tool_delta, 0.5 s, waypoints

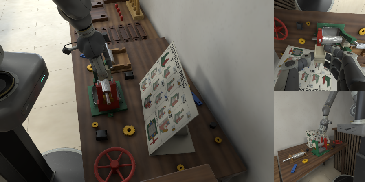R -134 587 671, 20 98 5, -26 0 97, 28, tips 0 -26 175, 30 23 178, 0 26 178, -30 25 178. Base. Camera 845, 0 73 69, 100 0 0

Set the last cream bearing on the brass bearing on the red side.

R509498539496501500485t500510497i500495499m500492498r500495499 B500500500
